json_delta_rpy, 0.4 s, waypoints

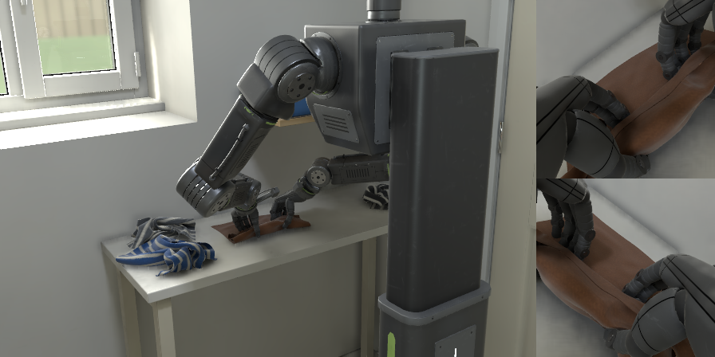R 518 -51 816, -2 27 -96, 98 21 4, 24, tips 14 23 103, 18 59 105, 4 61 105, -11 60 103, -23 61 92. L 517 35 816, -1 -27 -96, -98 21 -4, 32, tips 13 -17 104, 18 -62 106, 4 -61 105, -11 -61 102, -24 -63 92. Base. Camera -798 792 1420, 82 -50 -29, -53 -85 -3

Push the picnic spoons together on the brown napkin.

{"right": {"position": {"x": -1.9, "y": 0.5, "z": 0.5}, "rotation": {"roll": -0.1, "pitch": 0.5, "yaw": 0.0}, "grip": 0.24, "thumb": {"thumb_x": -1.0, "thumb_y": 2.0, "thumb_z": 0.0}, "index": {"index_x": 0.0, "index_y": -2.4, "index_z": 0.2}, "middle": {"middle_x": 0.0, "middle_y": -3.5, "middle_z": -0.1}, "ring": {"ring_x": 0.5, "ring_y": -1.3, "ring_z": -0.5}, "little": {"little_x": 0.0, "little_y": -1.0, "little_z": 0.0}}, "left": {"position": {"x": -2.8, "y": 0.6, "z": 0.0}, "rotation": {"roll": -0.1, "pitch": 0.5, "yaw": 0.0}, "grip": 0.24, "thumb": {"thumb_x": 0.0, "thumb_y": -9.0, "thumb_z": -1.0}, "index": {"index_x": 0.0, "index_y": 5.1, "index_z": -1.0}, "middle": {"middle_x": 0.0, "middle_y": 2.0, "middle_z": -1.0}, "ring": {"ring_x": 0.0, "ring_y": 6.0, "ring_z": 0.0}, "little": {"little_x": 0.0, "little_y": 6.0, "little_z": 0.0}}}
